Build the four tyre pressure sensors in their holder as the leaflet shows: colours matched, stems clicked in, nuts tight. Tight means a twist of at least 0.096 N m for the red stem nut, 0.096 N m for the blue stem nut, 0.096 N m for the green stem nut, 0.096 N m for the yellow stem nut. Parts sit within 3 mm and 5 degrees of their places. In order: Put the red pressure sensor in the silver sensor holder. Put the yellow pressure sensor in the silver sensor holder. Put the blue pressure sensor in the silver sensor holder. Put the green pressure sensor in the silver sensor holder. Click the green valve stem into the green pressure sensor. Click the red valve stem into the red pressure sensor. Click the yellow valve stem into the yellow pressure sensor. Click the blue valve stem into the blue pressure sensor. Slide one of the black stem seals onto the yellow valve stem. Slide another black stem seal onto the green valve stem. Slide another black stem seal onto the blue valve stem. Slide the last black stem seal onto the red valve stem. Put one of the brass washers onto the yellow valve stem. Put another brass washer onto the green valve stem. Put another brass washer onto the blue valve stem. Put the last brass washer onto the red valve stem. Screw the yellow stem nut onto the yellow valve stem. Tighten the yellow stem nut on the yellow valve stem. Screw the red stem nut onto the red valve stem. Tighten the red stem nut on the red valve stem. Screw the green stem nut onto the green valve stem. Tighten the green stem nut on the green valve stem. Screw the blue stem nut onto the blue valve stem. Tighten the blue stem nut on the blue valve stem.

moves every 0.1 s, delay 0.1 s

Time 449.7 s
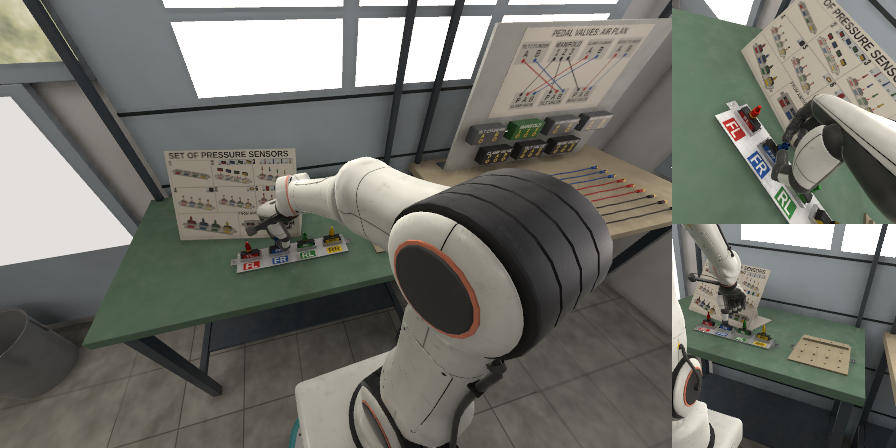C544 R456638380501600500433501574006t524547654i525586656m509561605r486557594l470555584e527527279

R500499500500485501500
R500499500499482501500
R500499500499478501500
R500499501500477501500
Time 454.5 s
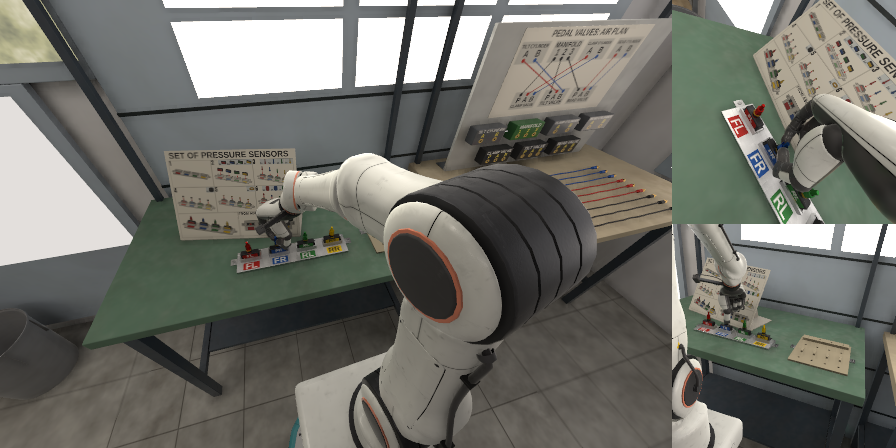C544 R456639380500600499432500574000t524551654i526581656m509564589r486561579l469560572e527527280

R501500499501515499500
R500500499500515499500
R500500499500515500500
R501500499500515500500
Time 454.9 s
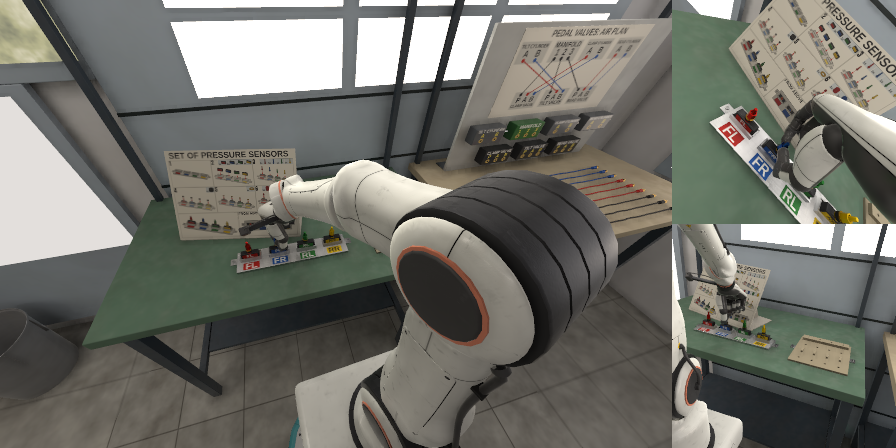C544 R456639380499600499451500587000t524551654i526581657m509564589r486561579l469560572e528527278

R501500499500515499500
R501500499500515499500
R501500499500515499500
R501500499500517499500
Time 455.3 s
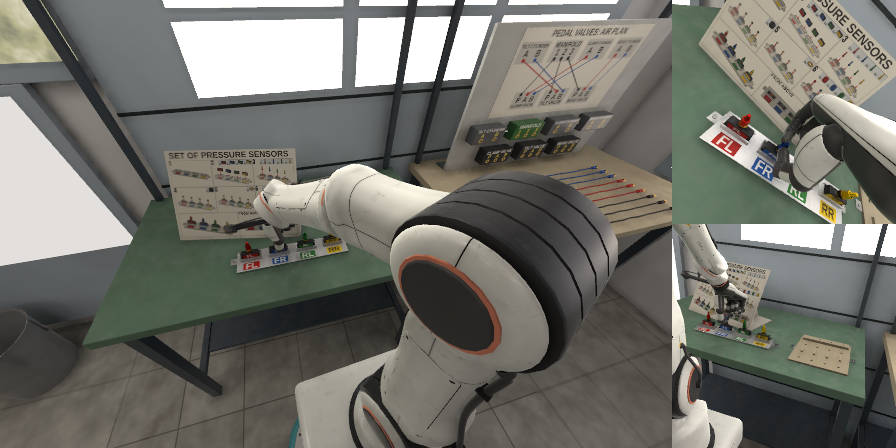C544 R456638380499600500473500596000t524551654i526581657m509564589r486561579l469560572e527527278

R501500499500523499500
R501500499500529499500
R501500498500532499500
R500501498499538498500
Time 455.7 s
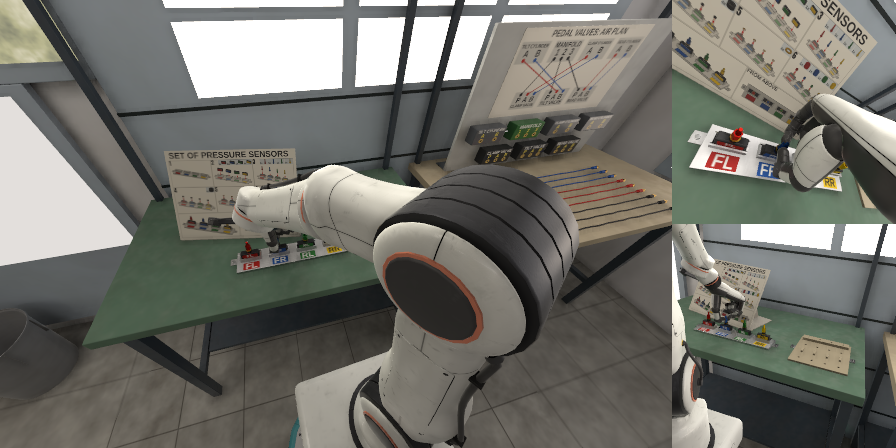C544 R456638379498600500513500599000t524551654i526581657m509564589r486561579l469560572e523527281

R500501498499545498500
R500501498499549498500
R500501498498550499500t503510496
R500501498498552499500
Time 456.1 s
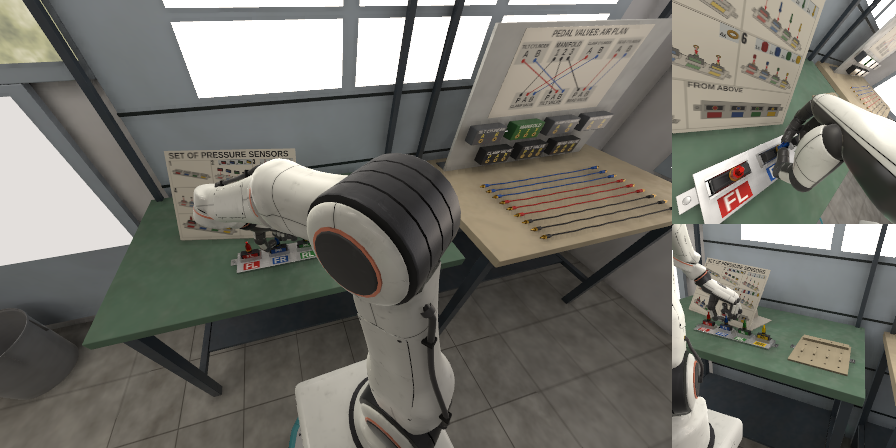C544 R456638379499600501575500566000t524551654i526581657m509564589r486561579l469560572e508532292

R500501498498554499500
R499502498498554499500
R499502498498555500500
R500502499498555500500
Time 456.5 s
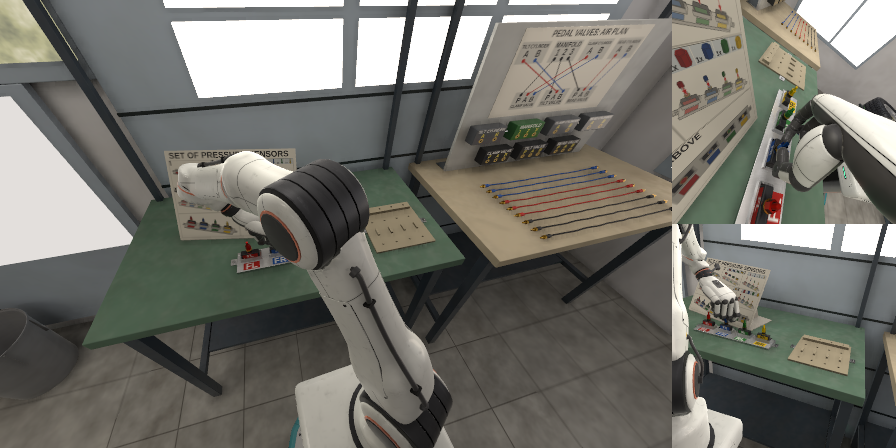C544 R456638378500600502599500489000t525551654i526581657m509564589r486561579l469560572e494543308

R500502500497554501500
R499502500498554501500
R499501500498555501500
R500501500498549502500
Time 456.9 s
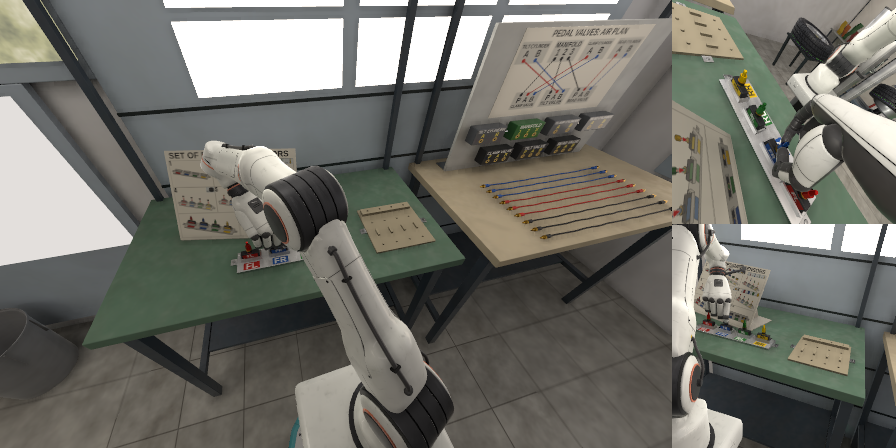C544 R455638378502600501559500420000t525551654i526581656m509564589r486561579l469560572e493552322

R500501500499539502500
R501500500499527502500t501506498i501495498
R501500499499513502500t500501500i500499500
R501499499t500499500i500501500
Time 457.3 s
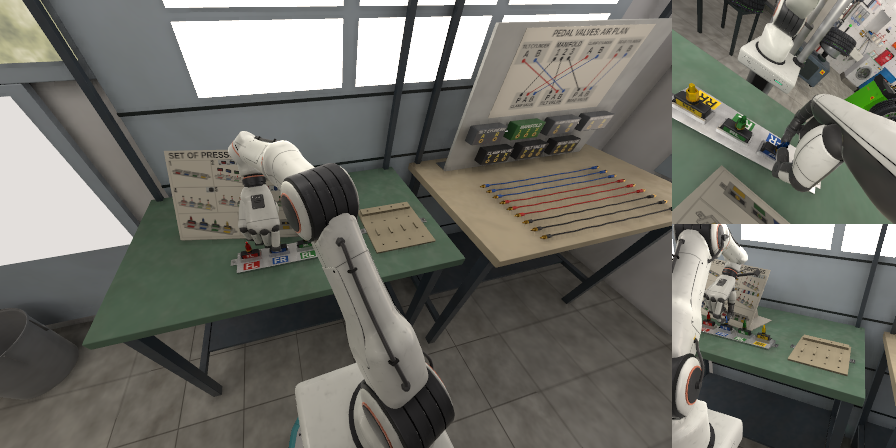C544 R455638378502600500521500402000t525551654i526581657m509564589r486561579l469560572e497553326

Rt501498500i500501500
R501499499500494502500t501498500i500502500
R501499499500483501500t501498500i500503500
R501499498500470500500t500497500i499504500
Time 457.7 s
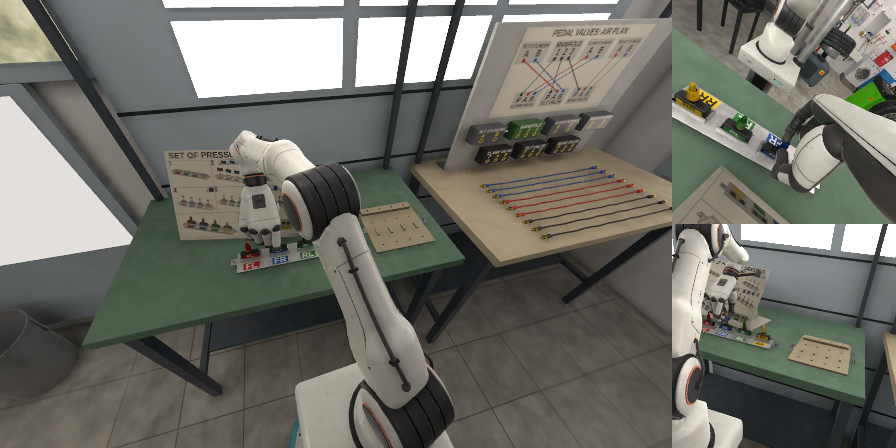C544 R455638378500600500532500405004t525548654i526584657m509564589r486561579l469560572e496552325

R501499498500457500500m500500501r500500501l500500501
R502499498500449500500t499499500m500499507r500499502l500499502
R502499498501447499500m500497510r500497509l501497507
R502499499501448499500m500497511r500498506l501498505
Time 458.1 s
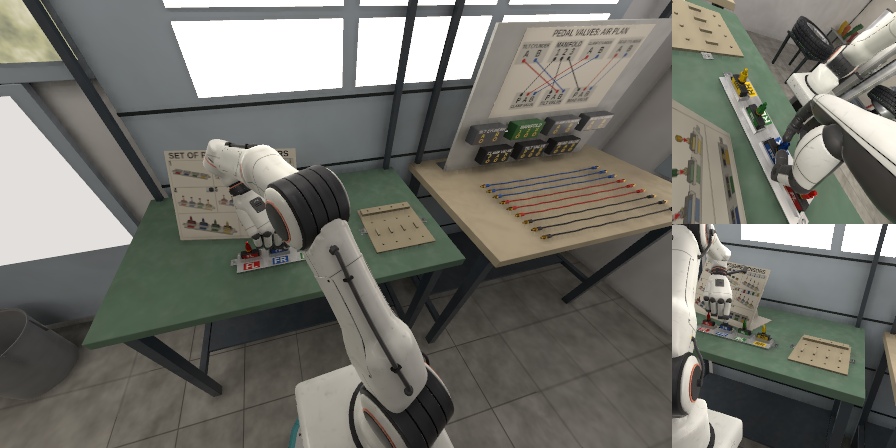C544 R456638378499600500586501449007t525546654i525587657m509562595r486560582l469558575e492548316

R502498500501447499500m499500509r500498509l501498507
R502498500501447499500m499501506r500499507l501499506
R502497499501448499500m500500503
R502497500501448499500m500500502
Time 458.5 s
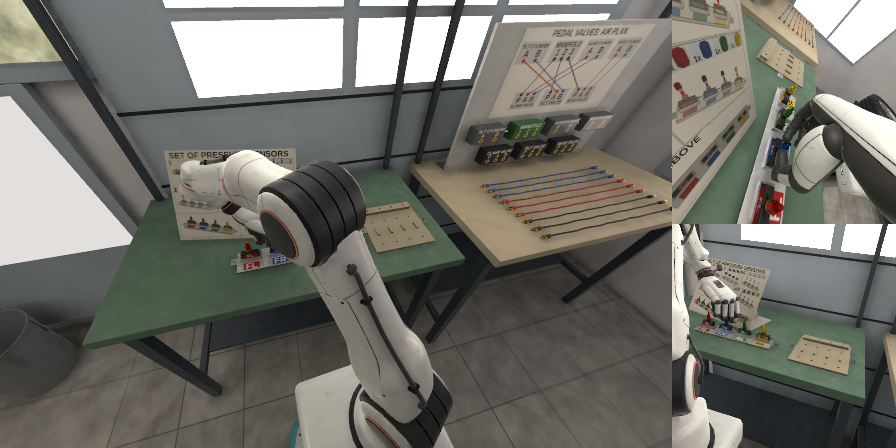C544 R456638378500600499596501527007t525546654i525587657m509561604r486557593l470556583e499538301

R502498500501448500500l500500501
R501498500501448501500
R501497500501449501500
R501497500502452501500r500500501
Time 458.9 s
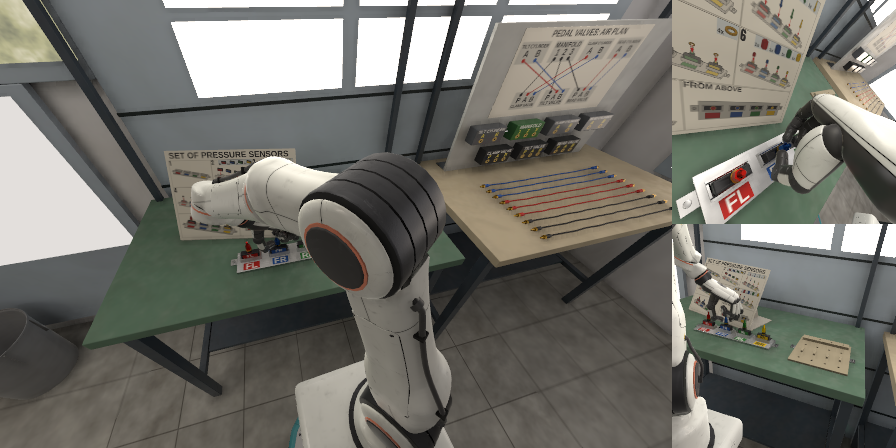C544 R456638379501600498548501588006t525546654i525587657m509561605r486557593l470556584e514529288

R501498500502457502500
R501498500501460502500
R501498501501467501500
R501498501501476501500
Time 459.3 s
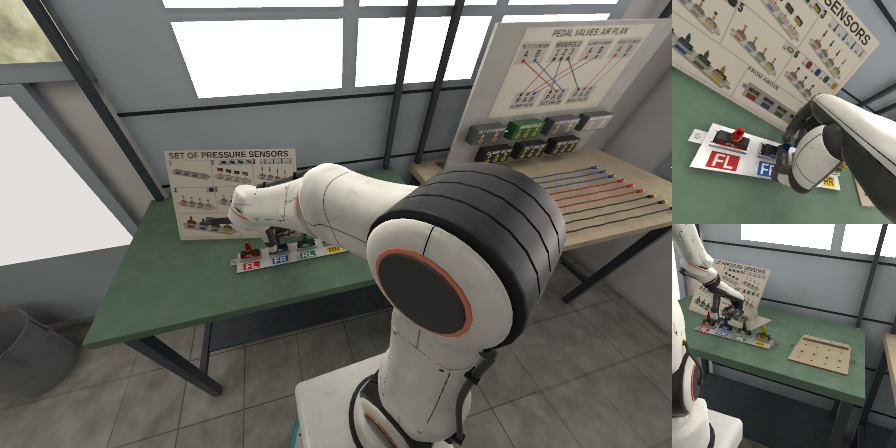C544 R456638379501600499490501600006t525546654i525587657m509561605r486557594l470556584e525527279

R501498500501482502500
R501498501501483502500
R501498501500483501500
R501498501500484501500
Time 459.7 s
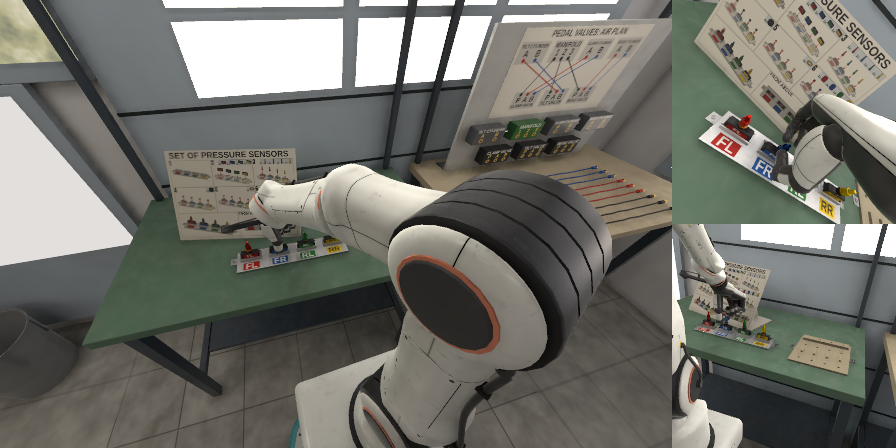C544 R456638379501600499464501593006t525546654i525587657m509561605r486557594l470556584e527527278

R501498501500484501500
R502499501500484501500
R501499501500485501500
R501499501500485501500
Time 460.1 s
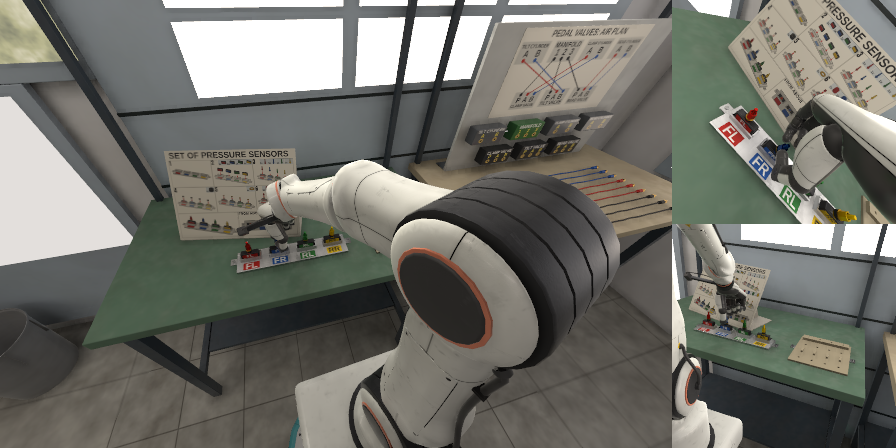C544 R456638380501600500442501582006t525546654i525587657m509561605r486557594l470556584e528527278

R501499501500485501500
R500499501500485501500
R500499500500485501500
R500499500499483501500
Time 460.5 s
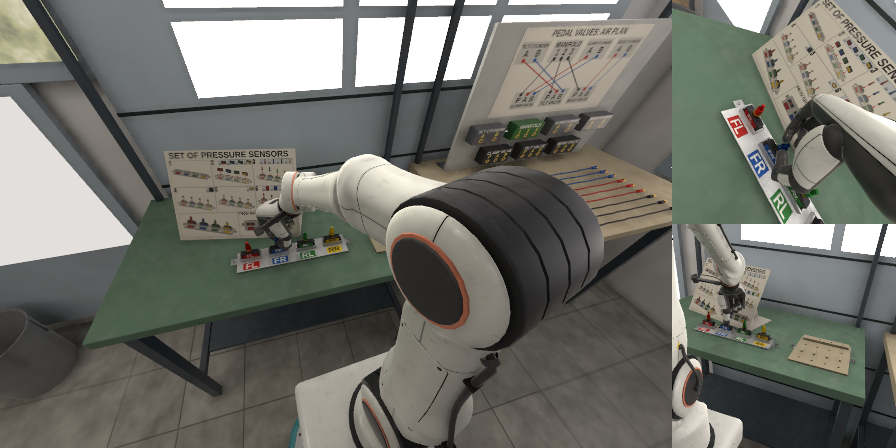C544 R456638380501600500425500566006t525546654i525587657m509561605r486557594l470556584e527527281

R500500500499479501500
R500499501500476501500
R500499501500476501500
R500499500499473500500
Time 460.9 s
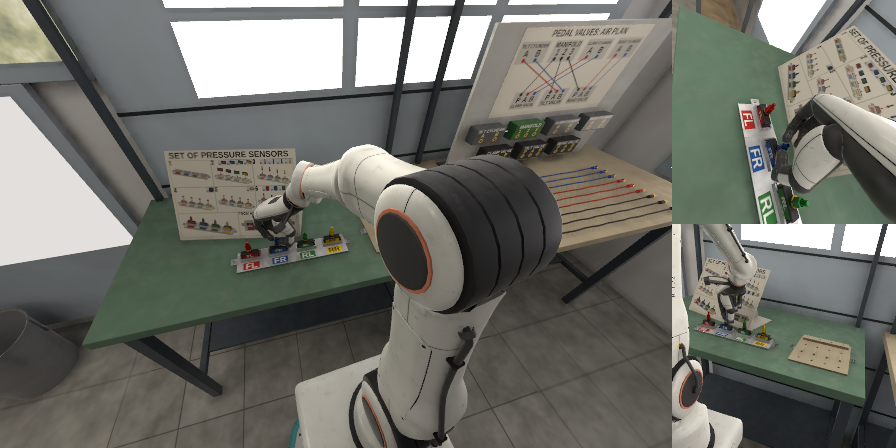C544 R455638380500600501407500537006t525546654i525587657m509561605r486557594l470556584e525528288

R500500499499466500500
R499500499499460500500
R499500500499455500500
R499501499498451500500
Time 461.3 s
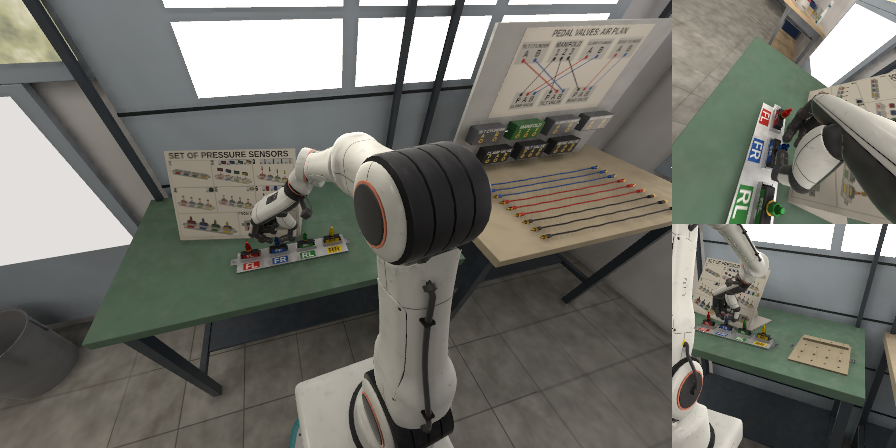C544 R455638380500600502402500479007t525546654i525587657m509561605r486557594l470556584e520532303

R500501499498456500500
R500500499498467499500
R501500499498480499500
R501500499
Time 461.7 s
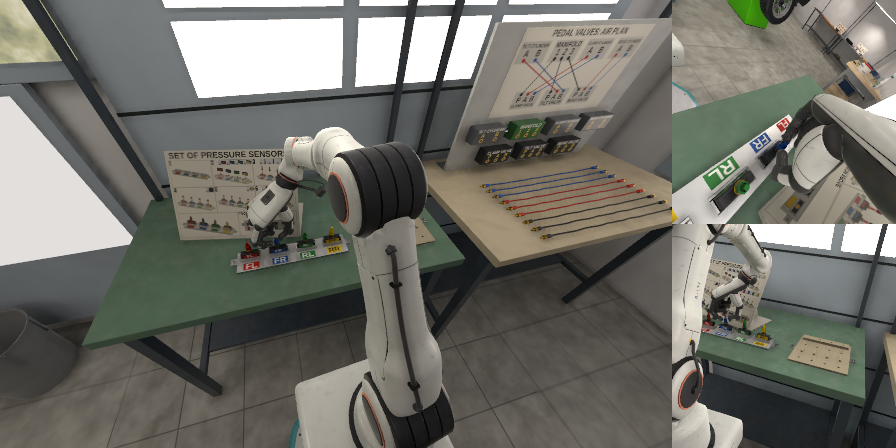C544 R455638379499600501426500433007t525546654i525587657m509561605r486557594l470556584e514539315

hold
hold
hold
hold
hold
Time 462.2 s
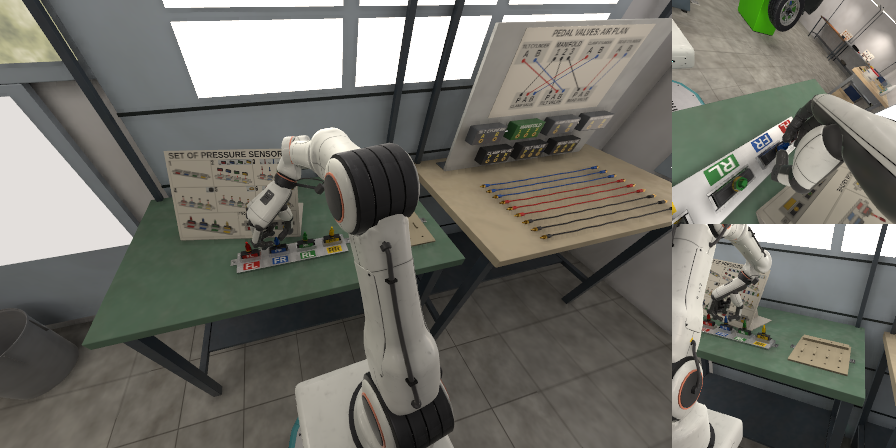C544 R454638379500600500426500433007t525546654i525587657m509561605r486557594l470556584e513540316

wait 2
R501499499500495500500
R502499499500491500500t500503500i500497499
Rt500505501i501495500
R501499499
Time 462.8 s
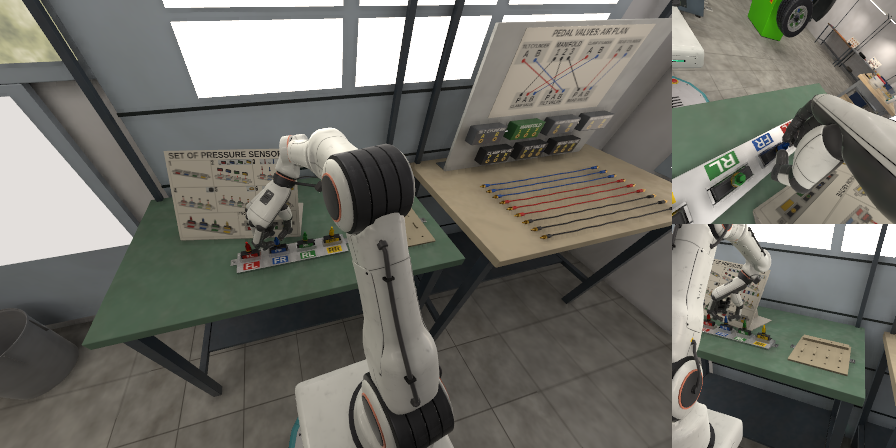C544 R455638379499600500432500427003t525549654i525585657m509561605r486557594l470556584e512541317

Rt500503500i501495500
Rt500499499i500499499
Rt500503497i500496497m500500499r500500498l501500499
Rt501508496i501492496m500500495r500500496l501500496
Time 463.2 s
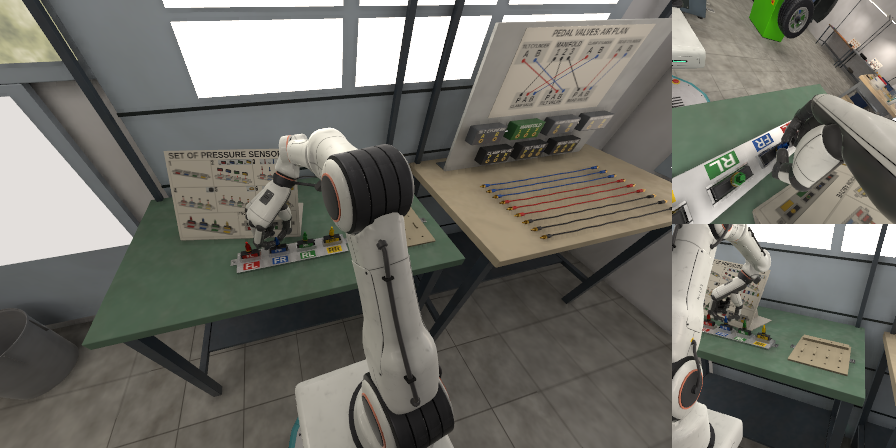C544 R455638379500600500431500427001t525550654i526582656m509561605r486557594l470556584e512541317

Rt501511495i501490495
R501499499500501500500m500500495r500500496l501501496
R501500500500507500500t501510496i502490496m500500496r500500496l501501496
R501501500500517500500m500500496r499500496
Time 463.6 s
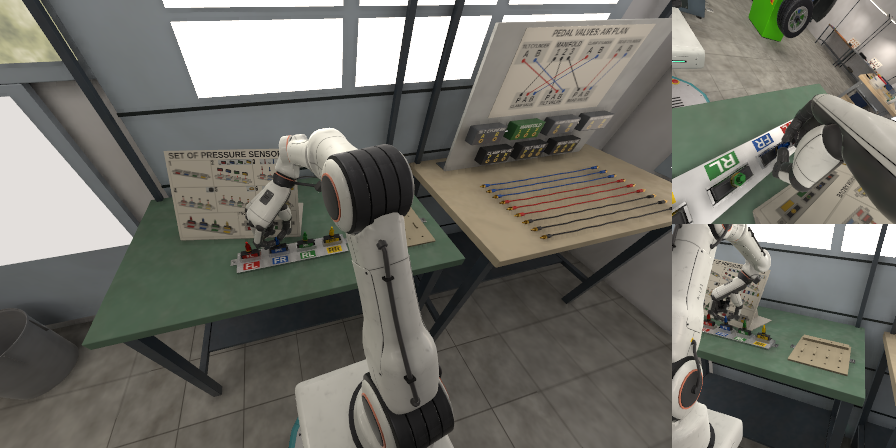C544 R455638379500600500428500430000t524551654i526581656m509562599r486557588l470557579e513540317

R501501500500533500500m500500496r499501496l500501497
R502500500501547500500m500500496r500501496l500501497
R503499500501550501500m500500496r500501496l500501497
R503499500501548501500i501490495m500500496r500501496l500501497
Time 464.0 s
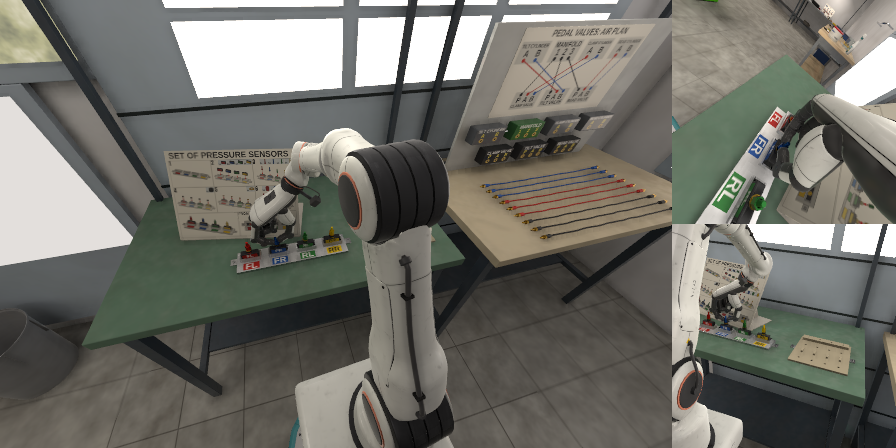C544 R455639380501600498401501484000t524551654i526581656m509562593r486558583l470558575e520533303

R503499500502543501500
R503499499502535501500m500501497r499502498l500501498
R502499499502530500500
R502499499502528500500m500502499r499502498
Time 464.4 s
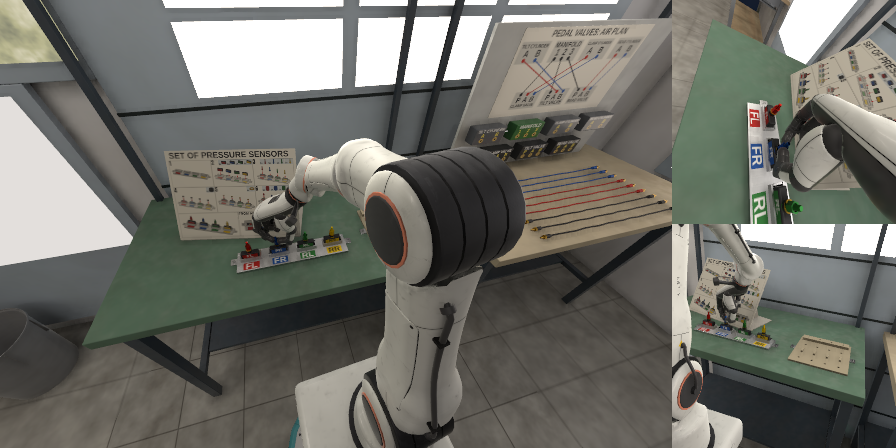C544 R455639380500600498408501540000t524551654i526581656m509562590r486560580l469559573e524528289

R502499499502523500500
R502499499502518500500
R501499499501516499500
R501500499501515499500
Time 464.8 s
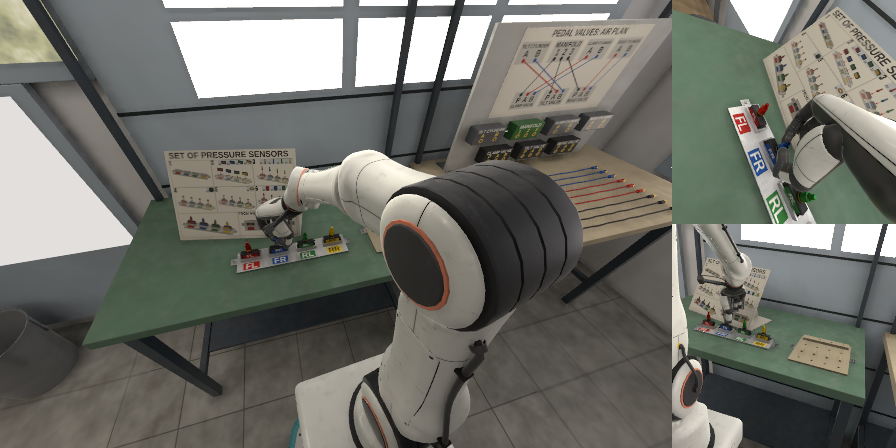C544 R456639380500600499425500566000t524551654i526581656m509564589r485560580l469559572e527527282

R501500499501515500500
R501499498501515500500
R501499499500515500500
R501499499500515499500
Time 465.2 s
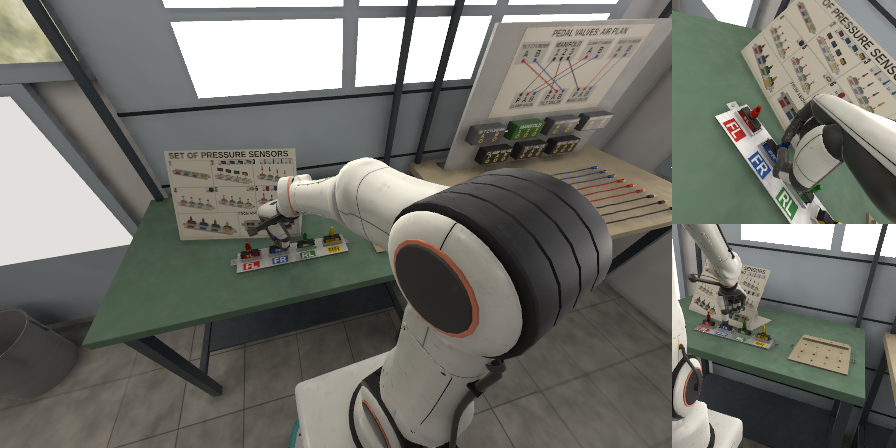C544 R456639380499600499442500581000t524551654i526581656m509564589r485560580l469559572e528527278

R501499499500515499500
R500499499500515500500
R501500499500515500500
R501500499500515499500
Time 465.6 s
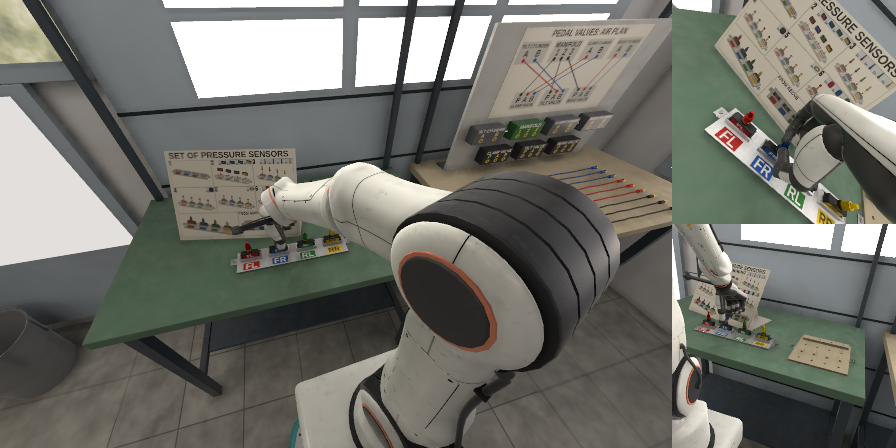C544 R456639380499600499462500592000t524551654i526581656m509564589r485560580l469559572e528527277

R501500499500515499500
R501500499500516499500
R501500498500522499500
R501500498500530499500
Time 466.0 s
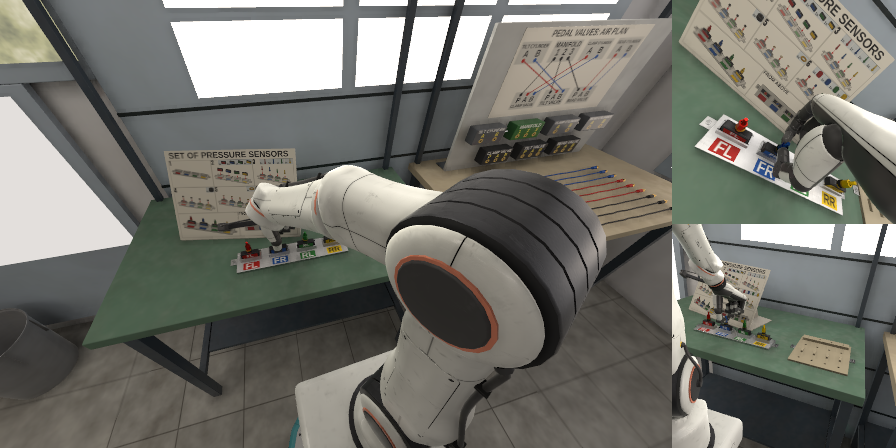C544 R456639379499600500488500599000t524551654i526581656m509564589r485560580l469559572e526527278

R501500499500534499500
R501500499499539499500
R501500498499545499500
R500501498499549498500
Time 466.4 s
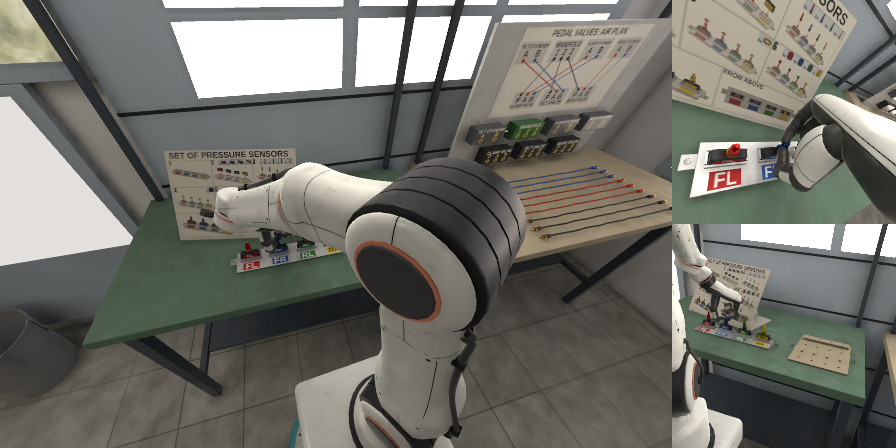C544 R457638379498600501546500589000t524551654i526581656m509564589r485560580l469559572e516529286

R500501497498551498500
R500502497498552499500
R500502498498553499500
R499502498497554500500
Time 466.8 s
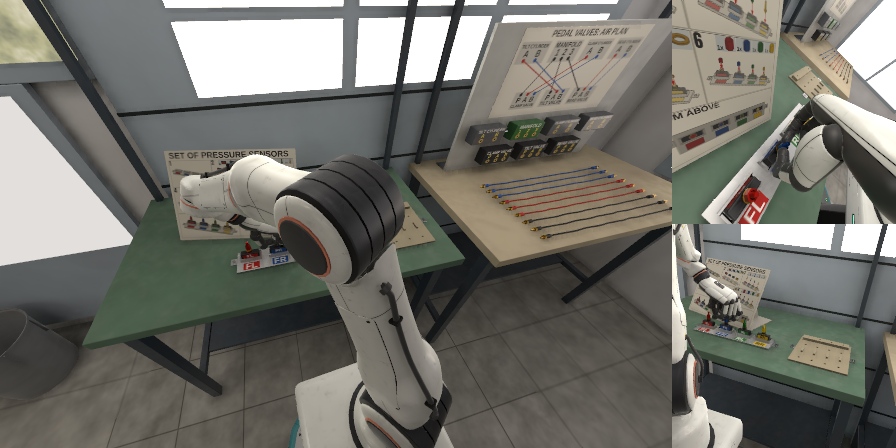C544 R456638379500600502595500530000t524551654i526581656m509564589r485560580l469559572e500537300

R499502498497554500500
R499502498498554500500
R499501498498554501500
R499501499498555501500
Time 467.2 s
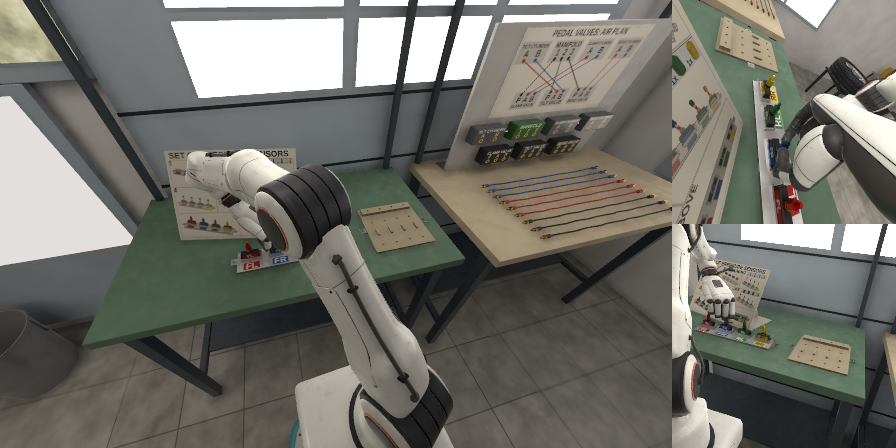C544 R456638378501600502587500451000t524551654i526581656m509564589r485560580l469559572e492548316

R500501500498554502500
R500501500498550502500
R500500500499540502500
R500500500499527502500t501505498i501494497
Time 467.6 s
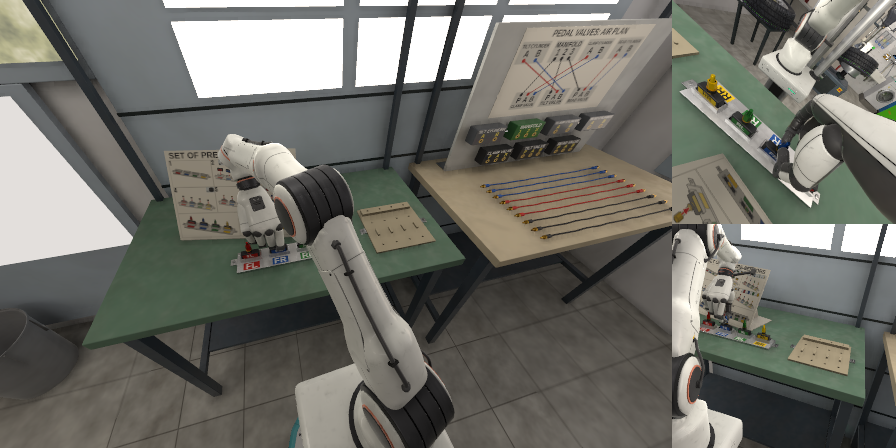C544 R455638378502600501532500405000t524551654i526581656m509564589r485560580l469559572e496553325

Rt500501500i500499500
R501499499t500499500i500501500
R500498499500500502500t500499500i500502500
R500498499500495502500t500498500i500502500
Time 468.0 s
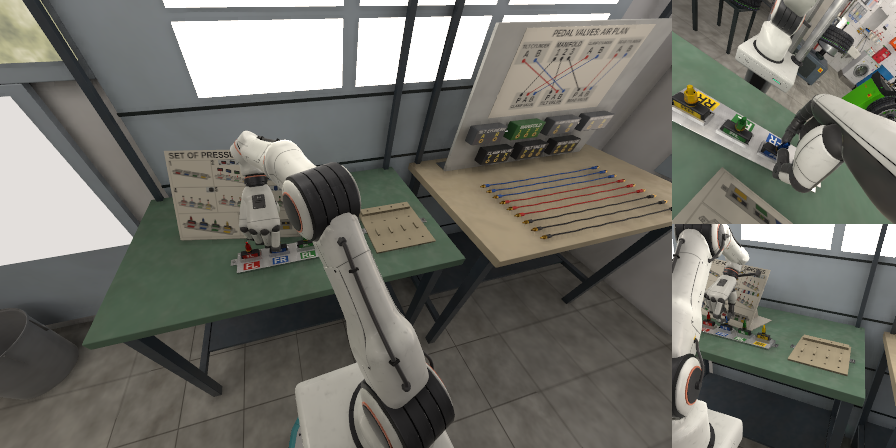C544 R455638378501600500522500402002t524549654i526582657m509564589r485560580l469559572e497552325

R501499498499483501500t500497500i499502500
R501499498500470500500t500497500i499503500
R501499498500458500500i500502500
R501499498500450500500i500502500m500499503r501499502l499499502
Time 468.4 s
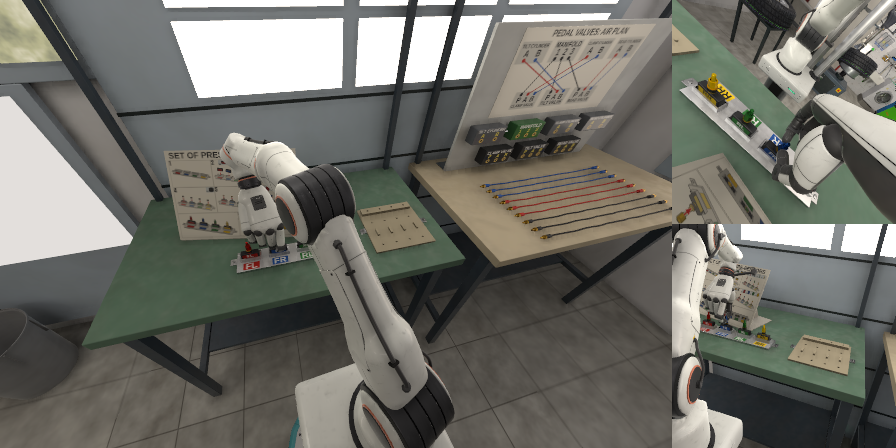C544 R455638378499600500560500420007t524546654i525585657m509564589r485560580l469559572e494552322

R502499498500447499500t501500500m500499508r501499505l500498505
R502499499501446499500m500497511r501498505l501496506
R502498499501447499500m500499510r500498509l501498507
R502498499501448499500m500500503l500500505
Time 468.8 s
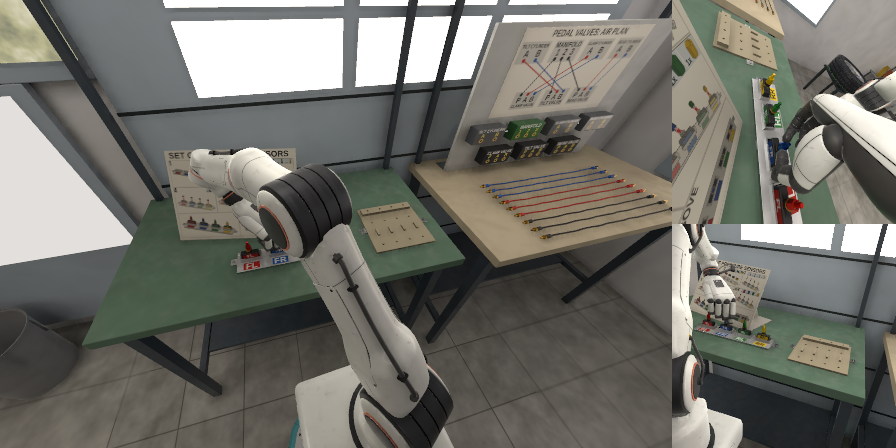C544 R456638378499600499599501487006t524546654i525587657m509561600r487558586l469556578e494543309

R502498500501448499500m500500503r499500505l501501504
R502498500501448500500m500500503r499500503
R502498500501447500500r500500503l501500502
R502498500501448500500m500501503
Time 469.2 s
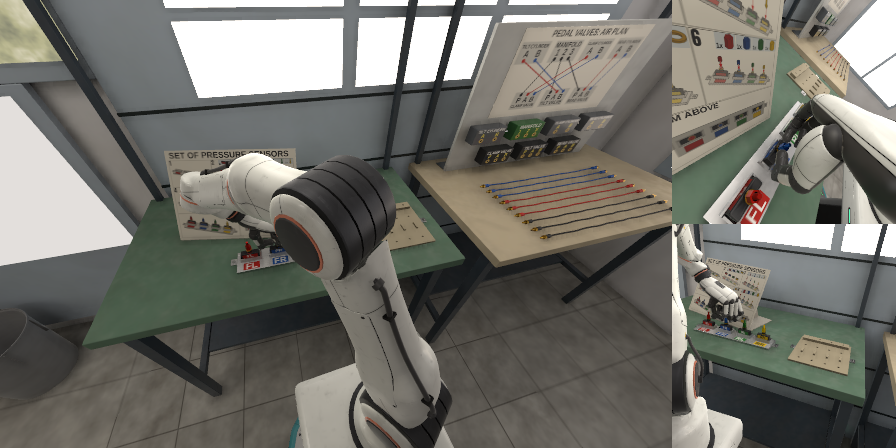C544 R457638379500600499578501562006t525546654i525587657m509561604r486557592l470557583e506533294

R501498500501449501500l500499502
R501498500501452502500
R501497500502456502500
R501498500501460502500
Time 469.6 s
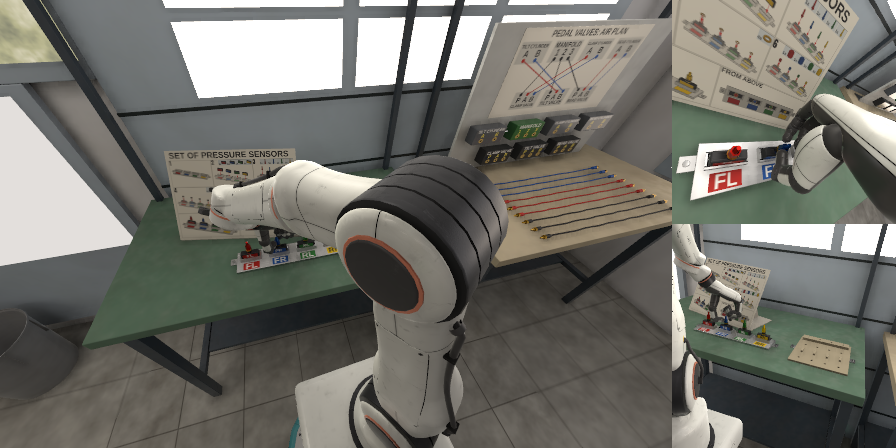C544 R456638379501600499517501599007t525546654i525587657m509562605r486557593l469556584e521528282

R501498500501467501500l501500500
R501498500501476501500
R501498500501482502500
R501499501501483502500
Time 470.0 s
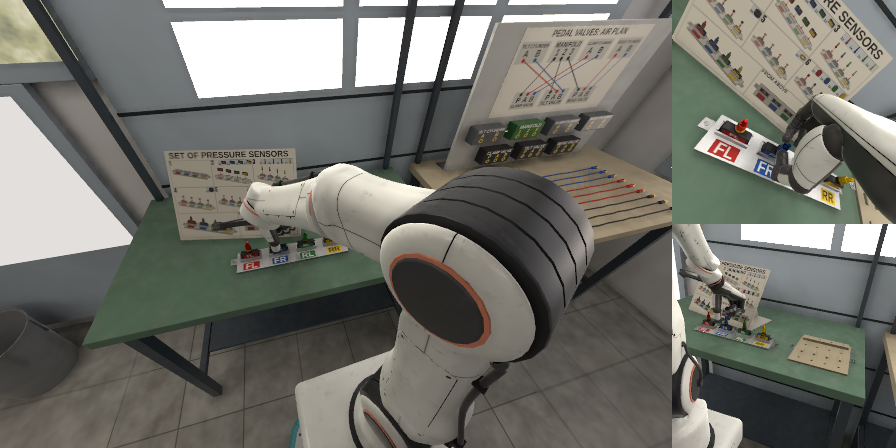C544 R456638379501600499476501597007t525546654i525587657m509562605r486558593l470556584e527527278

R502499501500484501500
R501498500500484501500
R501498501500484501500
R501499501500484501500
